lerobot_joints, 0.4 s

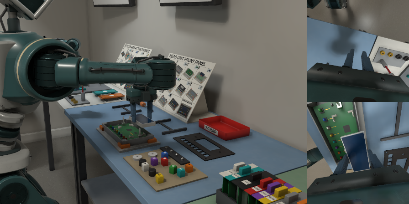R joints 88 40 -93 108 -93 86 -12, 430 -146 92, 0 0 -100, 98 -18 0, 57. L joints 83 74 -82 112 89 -93 27, 401 353 130, -1 0 -100, 19 98 0, 23. Torso joints 380. Base. Camera -311 -1129 507, 61 75 -27, 78 -63 0
{"right_j1.pos": 87.6, "right_j2.pos": 40.3, "right_j3.pos": -93.5, "right_j4.pos": 107.9, "right_j5.pos": -93.2, "right_j6.pos": 86.1, "right_j7.pos": -11.6, "right_grip.pos": 52, "left_j1.pos": 83.1, "left_j2.pos": 74.1, "left_j3.pos": -81.5, "left_j4.pos": 112.1, "left_j5.pos": 89.2, "left_j6.pos": -92.7, "left_j7.pos": 26.8, "left_grip.pos": 21, "t1.pos": 380.4, "forward.pos": 0.0, "left.pos": 0.0, "turn_left.pos": 0.0}

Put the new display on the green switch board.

{"right_j1.pos": 85.9, "right_j2.pos": 31.6, "right_j3.pos": -95.5, "right_j4.pos": 106.7, "right_j5.pos": -95.4, "right_j6.pos": 83.7, "right_j7.pos": -3.2, "right_grip.pos": 43, "left_j1.pos": 83.1, "left_j2.pos": 74.1, "left_j3.pos": -81.5, "left_j4.pos": 112.1, "left_j5.pos": 89.3, "left_j6.pos": -92.7, "left_j7.pos": 26.8, "left_grip.pos": 21, "t1.pos": 380.1, "forward.pos": -0.1, "left.pos": -0.1, "turn_left.pos": 0.0}
